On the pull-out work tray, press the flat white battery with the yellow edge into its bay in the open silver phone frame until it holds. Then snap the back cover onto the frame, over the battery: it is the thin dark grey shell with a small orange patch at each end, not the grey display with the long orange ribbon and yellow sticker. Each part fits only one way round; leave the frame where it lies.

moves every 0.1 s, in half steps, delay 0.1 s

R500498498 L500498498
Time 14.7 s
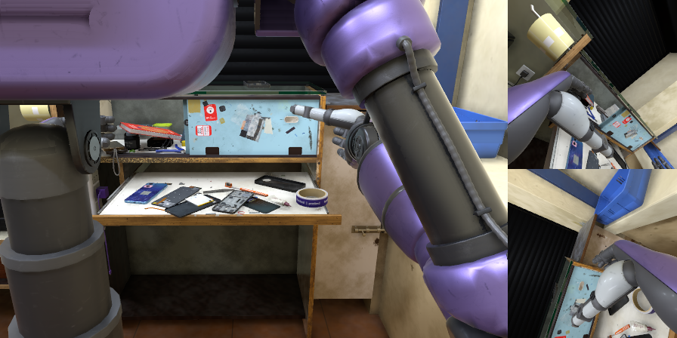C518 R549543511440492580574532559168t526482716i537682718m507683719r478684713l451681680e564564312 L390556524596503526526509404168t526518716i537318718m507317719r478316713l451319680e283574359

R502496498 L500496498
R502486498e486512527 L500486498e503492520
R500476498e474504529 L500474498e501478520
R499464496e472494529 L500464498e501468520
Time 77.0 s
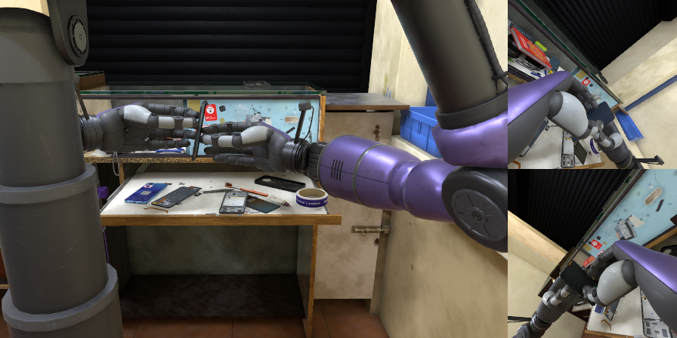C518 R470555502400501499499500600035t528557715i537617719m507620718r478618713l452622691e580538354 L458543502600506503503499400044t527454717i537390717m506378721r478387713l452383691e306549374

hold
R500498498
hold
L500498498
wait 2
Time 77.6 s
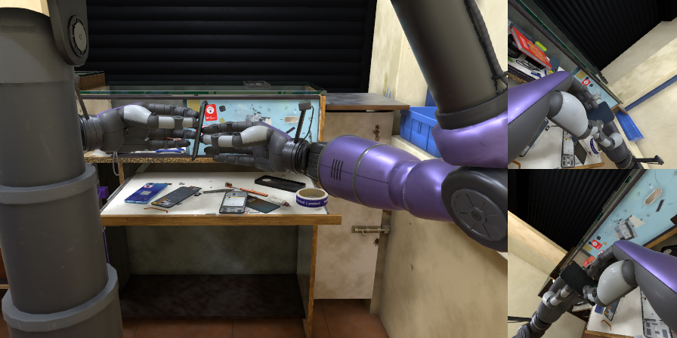C518 R470555502400500499499500600035t528557715i537617719m507620718r478618713l452622691e580538354 L458543502600506503503499400044t527454717i537390717m506377721r478387713l452383691e306549374

hold
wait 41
R500498498r500501500
R502498500t499492501i500503500m500504500r500505500l500504501
R508498501t499480503i500511501m500510501r500512500l500512501
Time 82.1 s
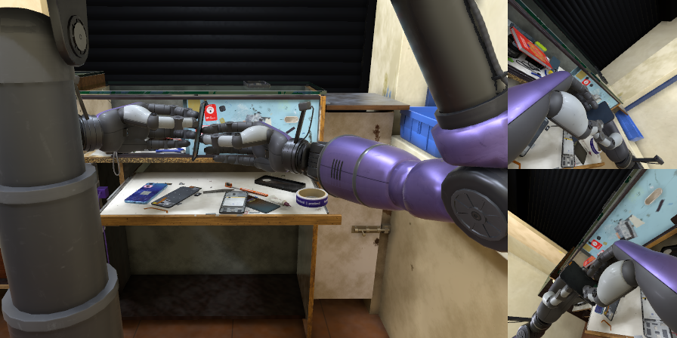C518 R469555502400500499499500600035t528557715i537617719m507620718r478619713l452622691e580538354 L458543502600506503503499400043t527454717i537390717m506377721r478387713l452383691e305549374

R516498499t499474503i500516501m500513501r500515500l500515500
R532498495500502498500i500513501m500510501
R549498490497506494500i500507500
R568498482496516489500r500502500l500502500 L497498496502502502500
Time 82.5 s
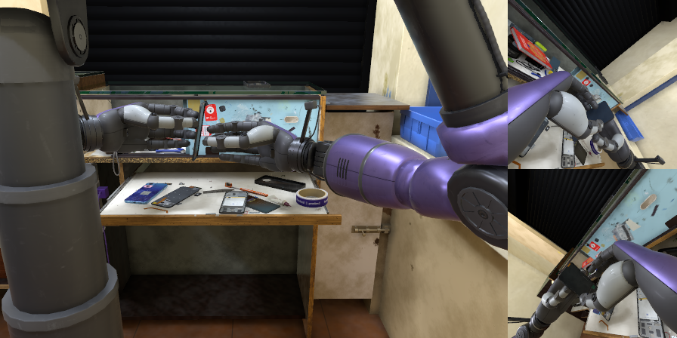C518 R475554502400502501501501600076t526531718i537633720m507634719r478634713l452638691e581537353 L458543502600506503503499400043t527453717i537390717m506376721r478387713l452383691e305549374

R581500476493524483500e564448459 L495498497505506503500
R577500473493526481500e581432462 L496498499507510507500
R565500475493524483500e582426480 L498500502510512509500
R547502480494518487500e567438501 L504502501510514510500
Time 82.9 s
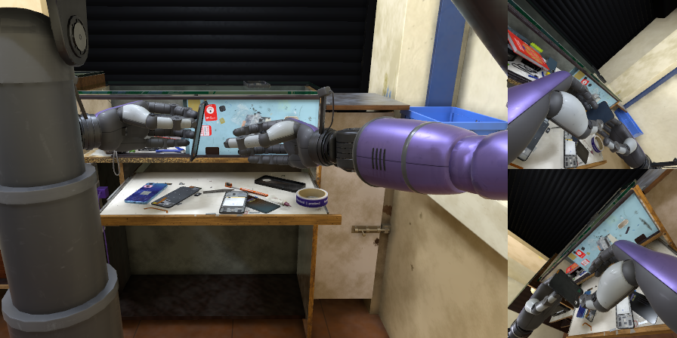C518 R492555499403517519520505598078t526530718i537634719m507634719r478635713l452639691e597524341 L457543502600509498498503400043t527453717i537390717m506376721r478387713l452383691e299547381

R532500484496514490500 L504502501510514510500e451456606
R522500486497510492500 L506502499510512509500
R522498488497510492500 L506500499510512509500
R524498488497510492500e568432566 L508500499510512510500
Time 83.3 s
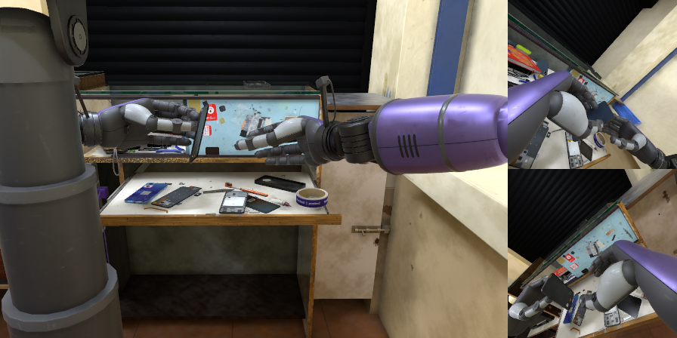C518 R500556497409527531534506594078t526530718i537634719m507634719r478635713l452639691e615506341 L458545502598515490489511401043t527453717i537390717m506376721r478387713l452383691e289539398

R526500485496510490500e550442556 L508500499510514510500
R524502484494508491500e542450554 L511500496510514510500
R524502488494510491500e536456555 L507500503510512510500
R522504488494512489500e532458557 L510502498510514510500e480400635
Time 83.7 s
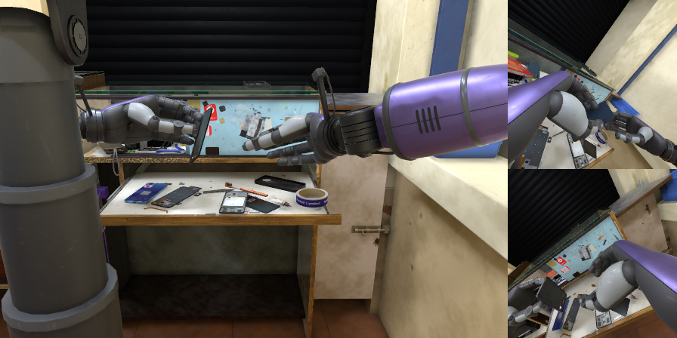C518 R506556495415535540544506589078t526530718i537634719m507634719r478635713l452639691e627490349 L460546502596522483479517404043t527452717i537390717m506376721r478387713l452383691e281527417

R524502486496512489500e525466551 L510500498510514512500e490398632
R524502484496512489500e516478536 L511500496510516512500e500402622
R526504483494512489500 L514502498511516514500
R528502483494516487500 L518500497515518514500
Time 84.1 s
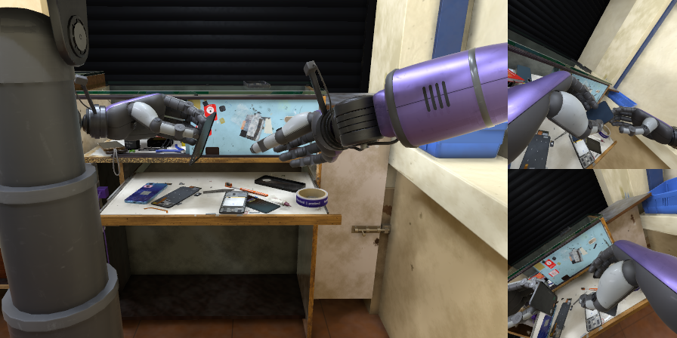C518 R512557492424544548556505583078t526530718i537634719m507634719r478635713l452639691e633480356 L462548502592531476469523408043t527452717i537390717m506376721r478387713l452383691e277512436

R528502485493518485500 L518502499515520516500e529388623
R524504486494516487500 L520506499517522517500e538386617
R520504486496512489500 L524506498517522517500e552386613
R514504487496510490500 L526506498519524519500e561382609
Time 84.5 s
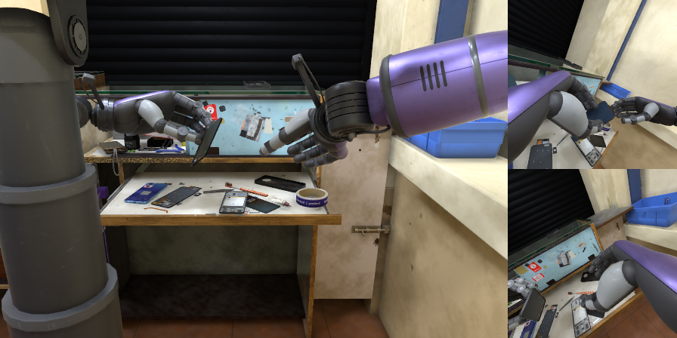C518 R519558490437555556567502574078t526530718i537634719m507634719r478635713l452639691e634478357 L465551502585543468454530417043t527452717i537390717m506376721r478387713l452383691e280495455

R509504492497506494500 L526508498519524519500e573380605
R505504495 L526508496519524519500e581380596
R502500498 L526510498520524521500e587384585
L528508497520524521500e596390577
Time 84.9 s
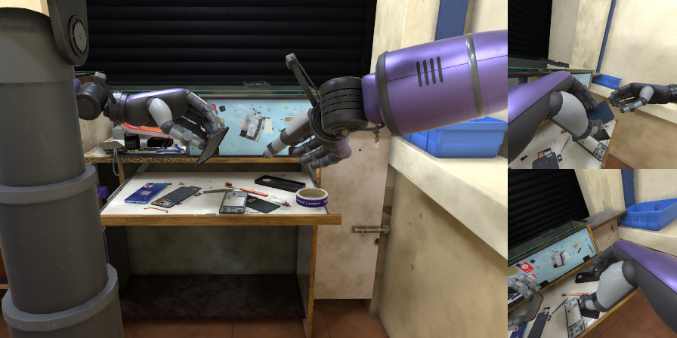C518 R522559489442558557570500571078t526530718i537634719m507634719r478635713l452639691e634480357 L469554502573557462437534431043t527452717i537390717m506376721r478387713l452383691e291475473

R501500496500500500500 L528512495521524519500e603396568
L528512495521524519500e607404557
L528512495519522519500e607410547
R499500496 L528514495519522519500e610418538
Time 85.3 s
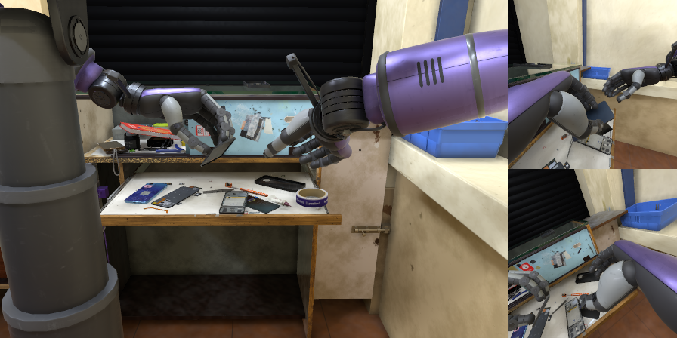C518 R522559489442558557570500571078t526530718i537634719m507634719r478635713l452639691e634480357 L474558502558571459422535449043t527452717i537390717m506376721r478387713l452383691e307455486

L528518495521522519500
L528518495521522519500
L528520495521522519500e602456513
L527522493521522519500e594468506
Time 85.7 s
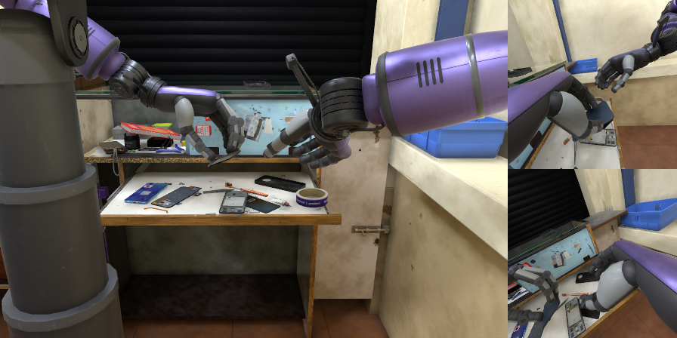C518 R521559489442558557570500571078t526530718i537634719m507634719r478635713l452639691e634480357 L479564502541583462410530468043t527452717i537390717m506376721r478387713l452383691e328440493

L527524491521520517500e594472502
L527528493523520516500e593480498
L527532493523520516500e590490495
L527538493521522515500e592504491
